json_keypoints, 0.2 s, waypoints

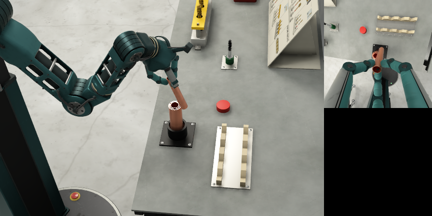R 459 253 277, 14 24 -96, -3 -97 -24, 16, tips 0 -17 151, 14 8 151, -14 8 151. Base. Camera 1096 -691 1308, -41 57 -71, 86 51 -8
{"arm": {"points": [442.5, 224.8, 392.1, 459.8, 271.0, 281.2, 458.8, 235.9, 272.4], "thumb": [0.0, -17.4, 151.4], "index": [14.0, 8.1, 150.7], "middle": [-13.6, 7.9, 151.2]}, "base": [0.0, 0.0, 0.000]}

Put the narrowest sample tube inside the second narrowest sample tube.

{"arm": {"points": [424.7, 222.7, 392.3, 440.1, 264.7, 280.5, 437.6, 244.4, 274.5], "thumb": [-1.0, 0.1, 141.8], "index": [3.7, -0.1, 144.6], "middle": [3.4, -10.1, 138.2]}}
